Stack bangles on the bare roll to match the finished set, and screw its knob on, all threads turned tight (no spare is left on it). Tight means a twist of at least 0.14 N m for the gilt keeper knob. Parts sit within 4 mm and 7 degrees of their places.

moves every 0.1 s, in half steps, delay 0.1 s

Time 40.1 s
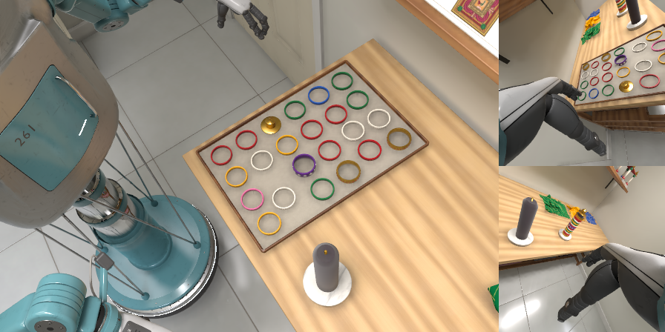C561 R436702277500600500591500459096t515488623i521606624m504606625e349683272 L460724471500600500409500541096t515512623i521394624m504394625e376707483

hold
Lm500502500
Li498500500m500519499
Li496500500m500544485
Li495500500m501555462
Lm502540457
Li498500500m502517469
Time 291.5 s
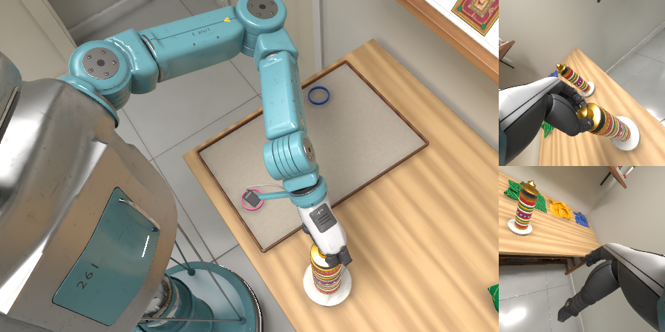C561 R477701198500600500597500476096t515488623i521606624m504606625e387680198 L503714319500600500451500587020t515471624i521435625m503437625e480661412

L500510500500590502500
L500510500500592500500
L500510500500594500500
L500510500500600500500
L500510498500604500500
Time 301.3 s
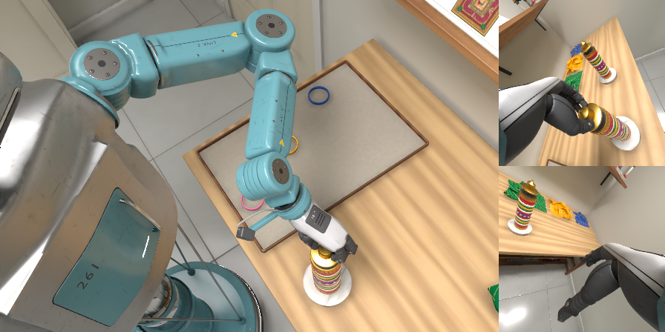C561 R477701198500600500597500476096t515488623i521606624m504606625e387680198 L503713319500600500411500545025t515473625i521433625m504433625e483666404

L500504502500508500500i500501500
L500508500500516500500t500491498i499504499
L500512500500526500500t501481494i499510497m500503498
L500512502500536500500t501476492i499513496m501505498
L500512502500560502500t501478493
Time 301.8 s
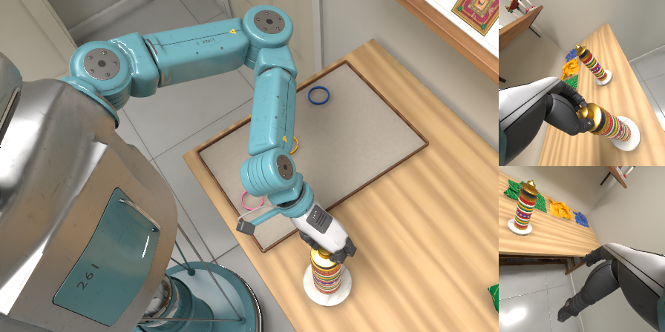C561 R477701198500600500597500476096t515488623i521606624m504606625e387680198 L503714319500600500416500555021t516472624i521434625m504436625e482665407

L500514500502584502500m501506498
L500514500500592500500t501480494e500458520
L500514502500588500500e510452505
L502512502500584500500t501481494i500511497m500505498e513468489
L502512500500582500500
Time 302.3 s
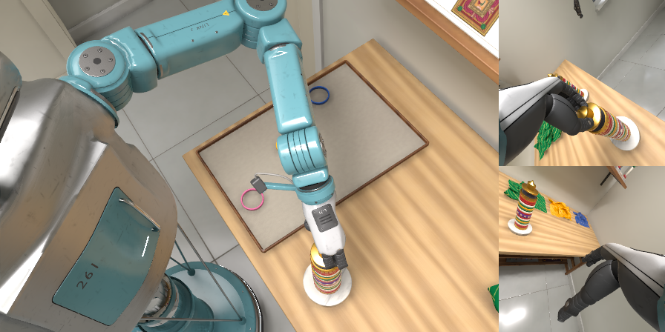C561 R477701198500600500597500476096t515488623i521606624m504606625e387680198 L503714320500600500469500595020t515471624i521435625m504436625e481656412

L500512500500584500500
L500512500500592500500
L500512500500600500500t500482495
L500512498500606500500
L500512498500608500500e527510406
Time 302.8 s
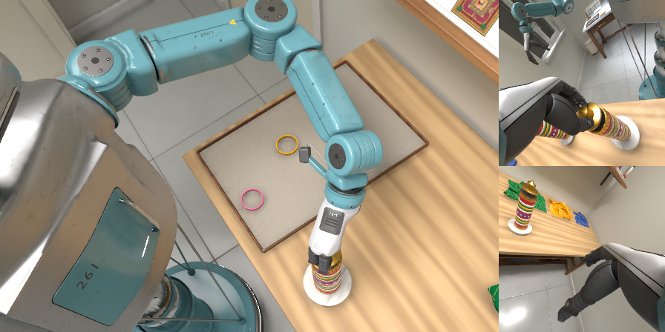C561 R477701198500600500597500476096t515488623i521606624m504606625e387680198 L503714320500600500546500589020t516471624i522435625m504436625e486657402

L498512498500608500500e526502396
L498512498502608500500e518498395
L498512500502608500500e512498397
L498512500500606502500e505496406
L498512500500576502500
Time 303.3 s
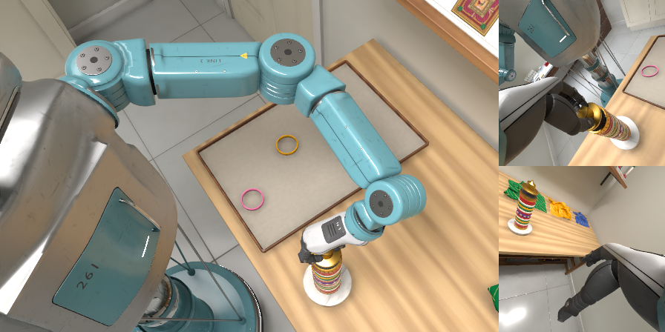C561 R477701198500600500597500476096t515488623i521606624m504606625e387680198 L503714320501600500599499513020t516471624i522435625m504436625e492657378

L498512500502536500500
hold
Lt500483495i499510497
hold
L498510500500500502500t500489497i499506498m500503499
L498506500t500497500i500502500m500501500
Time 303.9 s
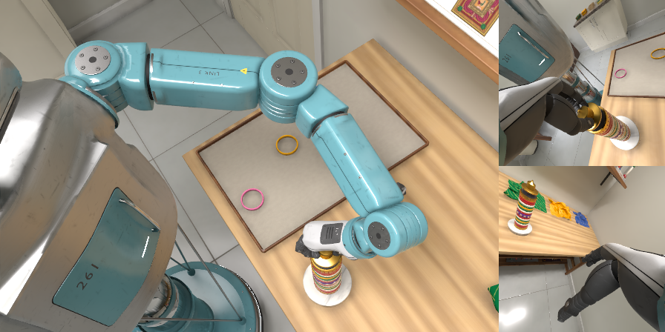C561 R477701198500600500597500476096t515488623i521606624m504606625e387680198 L503714319501600500598499479020t516471624i522435625m504437624e492656370

L498502500t500501500i500499500m500499500
L498498500t500501500i500499500m500498500
L498496500500496500500t500502500i500498500m500498500
L498496500500490500500t500502500i500497500m500497500
L500498500500474500500t500502500m500497500
L500500500500444500500i500499500
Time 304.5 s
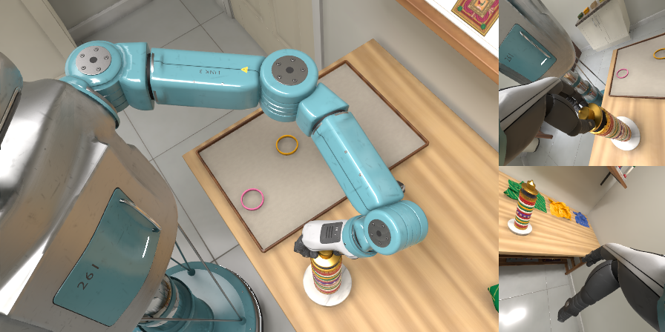C561 R477701198500600500597500476096t515488623i521606624m504606625e387680198 L503714319500600500598500482026t516475624i522432625m504434625e492656371

L500500502500416500500t500501500m500498500
L500500502500404502500e491504588
L500500500500402502500i499499500m500498500
L500500500500402500500
L500500500498402500500
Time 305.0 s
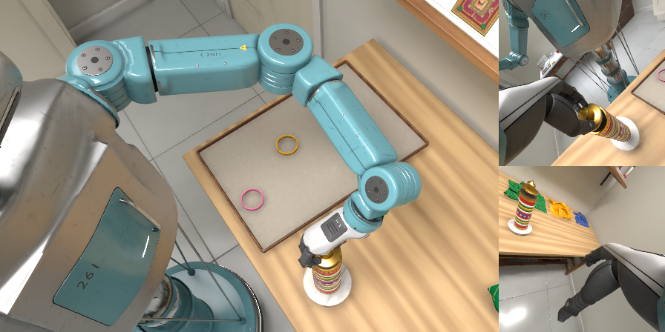C561 R477701198500600500597500476096t515488623i521606624m504606625e387680198 L503714320500600501586500550030t516476624i522431625m504431625e491658388

L500500502498404500500e474488584
L500500500500404500500
L500498500500406500500
L500500500498410500500
L500500500498414500500
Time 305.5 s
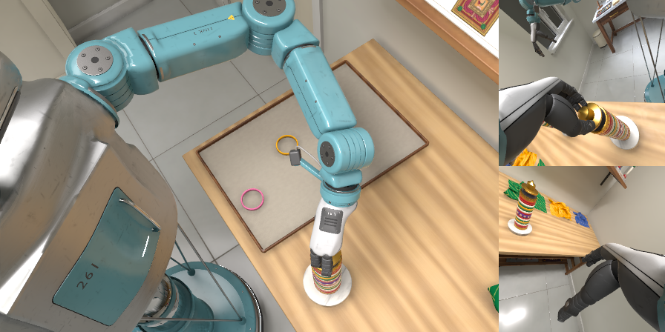C561 R477701198500600500597500476096t515488623i521606624m504606625e387680198 L503714320500600501517499598031t516476624i521430625m504430625e484655408

L498500498498418502500e484522521
L500498498498438502500
L502500500498468500500
hold
hold
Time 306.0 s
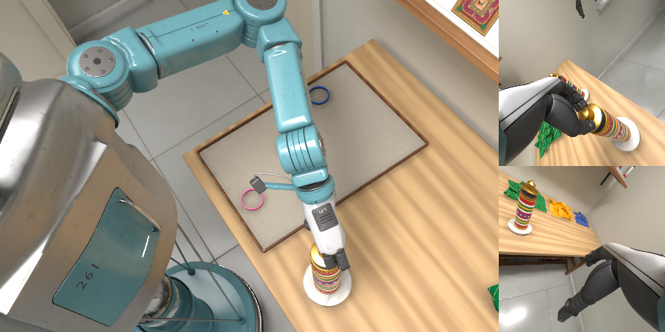C561 R477701198500600500597500476096t515488623i521606624m504606625e387680198 L503713319500600499460500592031t516476624i521430625m504430625e481657413

L502500500t499499500i500499500
L502500500500502500500t499495500i500504500m501504500
hold
L500500500502502500500t500495500m500504500
L500500500502504500500t500501500i500504501m500504501
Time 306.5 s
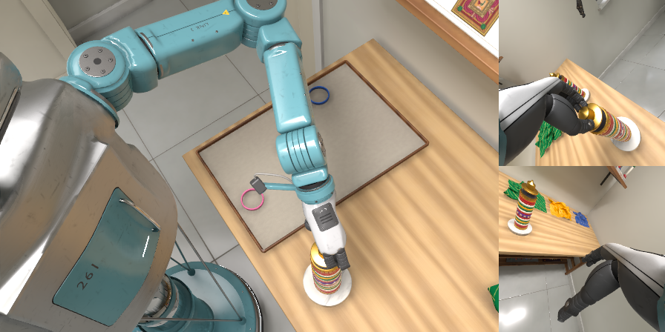C561 R477701198500600500597500476096t515488623i521606624m504606625e387680198 L503714319500600499460501592025t515473625i521433625m504433625e481657413

L500504500500510500500i500499500m500504500
L500508500500518500500t501493498i500503499m500500499
L500512502500526500500t502482495i500508497m500501498
L500510500500536500500i500510497m500502498
L500512500500556500500t501481495i499511497m500504499
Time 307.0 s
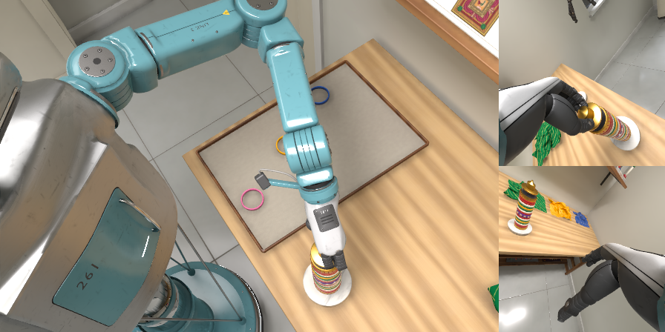C561 R477701198500600500597500476096t515488623i521606624m504606625e387680198 L503714320500600500472500596022t516472624i521434625m504435624e481657413

L500512500500576500500t501479493i499514495m500506498
L500512500502590500500t502477492i499515495
L500512500500598500500t501478493
L500510500500602502500
L498510500500602502500t501479493m501505499
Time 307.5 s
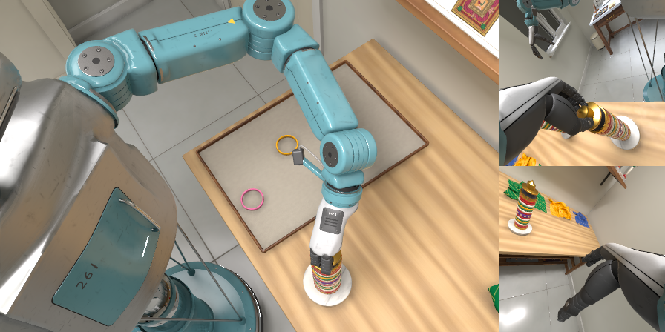C561 R477701198500600500597500476096t515488623i521606624m504606625e387680198 L503714320500600500538500593020t515470624i521434625m504436624e485658404

L498510498500602500500
L498510500500602500500t501480493i500514496
L498510500500602500500t501480494i500513496
L498510500502602500500t501481494m500505498e509492408
L498510500502602500500e504488414
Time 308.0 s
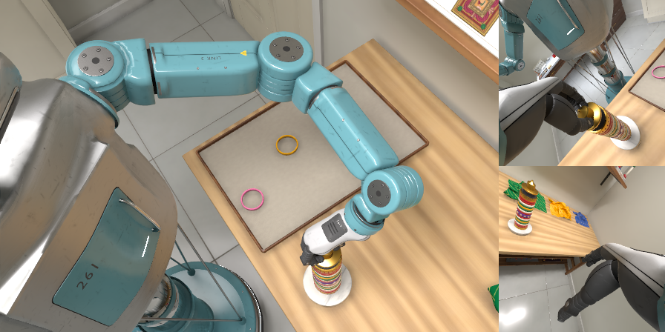C561 R477701198500600500597500476096t515488623i521606624m504606625e387680198 L504714319500600499596500527020t515470624i522434625m504436624e491660381

L498510500502602500500i499512497m500504499e504470420
L498510502502602500500t499482494e503456430
L500510504502600500500t496481494m500502499e500454444
L500510504502574500500i500512497e497474466
L500500500500464500500t493482494e500518518
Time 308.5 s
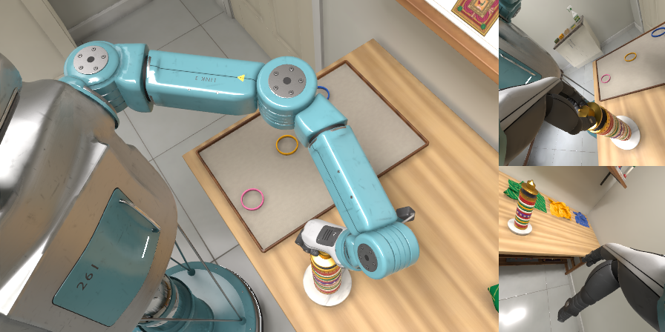C561 R477701198500600500597500476096t515488623i521606624m504606625e387680198 L503714319500600500582500442019t521470624i521434625m504438624e492651363

hold
hold
Lm501506498
hold
L498502498498498500500t498488497i499508498m501504499
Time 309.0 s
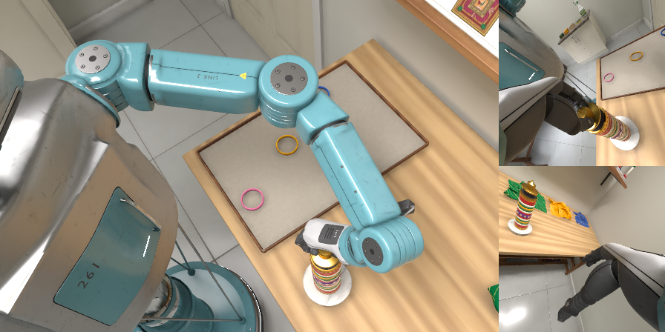C561 R477701198500600500597500476096t515488623i521606624m504606625e387680198 L504714319500600500590500456020t516470624i522435625m504435625e492653365

L500502500498486500500t499496499i500502499m500501499
L498502498500478500500t500501500i500499500m499499500
L498502496500482500500t500501500i500498500m499498500
Lt500501500i500498500m500498500
L498500498t500502500i500498500m500497500
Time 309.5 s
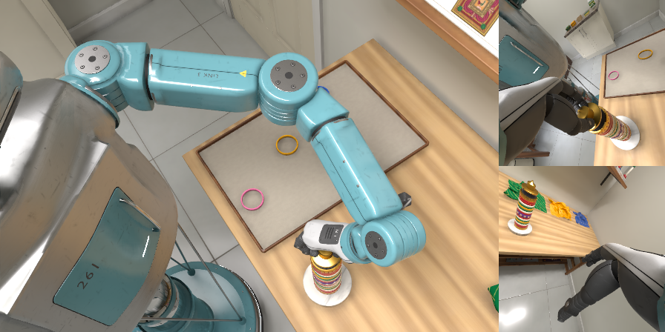C561 R477701198500600500597500476096t515488623i521606624m504606625e387680198 L504714319500600499594500466023t516472624i522433625m503434624e492654367

L498496500t499507500i500494500m500494500
L500486500t499514500i499487500m500488501
L500470502t499517500i499484500m500485501
L497450508t499512500i499490500e505466515
L492436517m501494500e505450527
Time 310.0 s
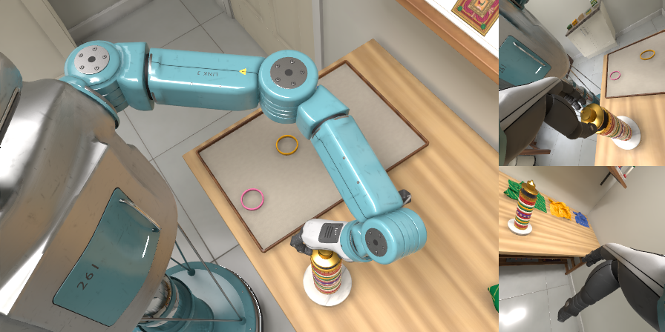C561 R477701198500600500597500476096t515488623i521606624m504606625e387680198 L503711319500600499594499467049t515485624i521420625m503421625e493653368

L486432537i500499500e506448545
L476438556e499442568
L471452571
L471466573
L474482562
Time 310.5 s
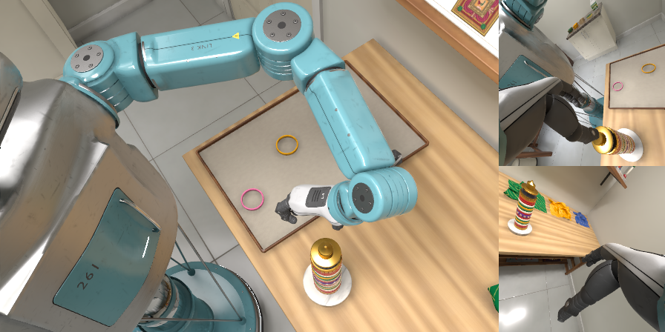C561 R477701198500600500597500476096t515488623i521606624m504606625e387680198 L499696330501600499594499467060t515491624i521416625m504415625e493639382

L482492544
L492498521
L497500506
L500500500
hold
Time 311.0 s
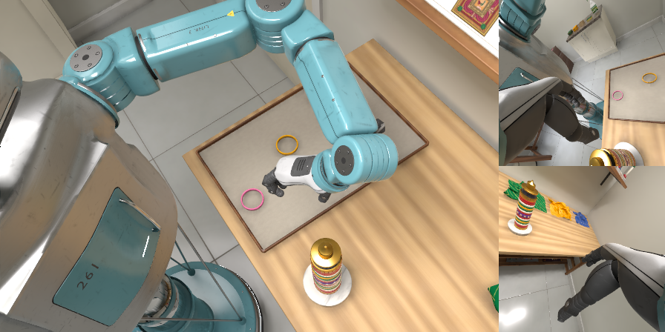C561 R477701198500600500597500476096t515488623i521606624m504606625e387680198 L495693340500600499594499467060t515491624i521416625m504415625e491639392

hold
hold
hold
hold
hold
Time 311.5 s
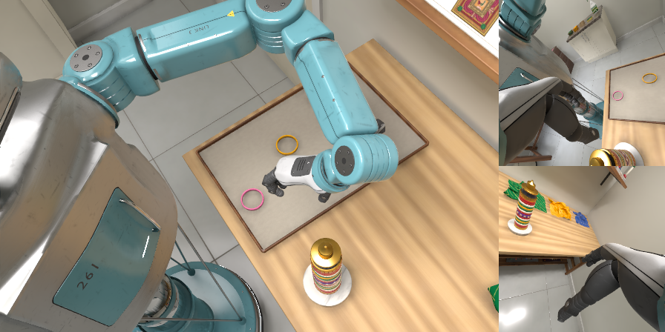C561 R477701198500600500597500476096t515488623i521606624m504606625e387680198 L495693340500600499594500467060t515491624i521416625m504415625e491639392

hold
hold
hold
hold
hold
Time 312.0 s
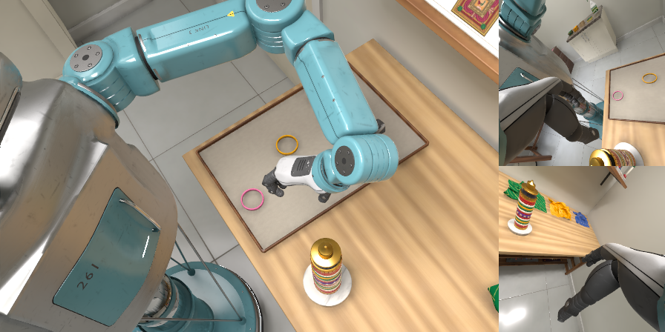C561 R477701198500600500597500476096t515488623i521606624m504606625e387680198 L495693340500600499594500467060t515491624i521416625m504415625e491639392

done
